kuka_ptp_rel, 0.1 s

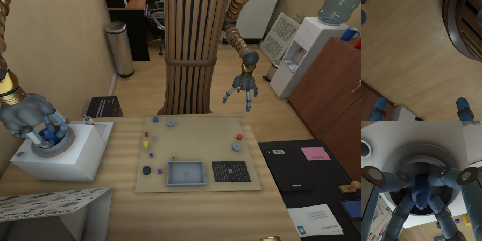R joints 67 90 -107 85 92 -73 -93, 683 -552 984, 0 0 -100, -37 93 0, 35, tips 0 -28 179, 28 0 178, 0 27 179, -28 0 179. L joints 0 -46 9 137 0 -91 95, 201 323 751, 0 11 -99, 20 -97 -10, 195, tips 0 110 179, 110 0 179, 0 -110 179, -110 0 179. Torso joints 425. Base. Camera 1036 -111 1492, -65 4 -76, 1 100 4

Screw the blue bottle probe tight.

R: PTP_REL {A1 -0.04, A2 0.04, A3 0.05, A4 -0.07, A5 0.11, A6 -0.10, A7 -10.13}
R: GRIP(35.7)
L: PTP_REL {A1 0.00, A2 -0.01, A3 0.02, A4 0.14, A5 0.02, A6 -0.12, A7 -0.01}
SET_torso({t1 -1.0})
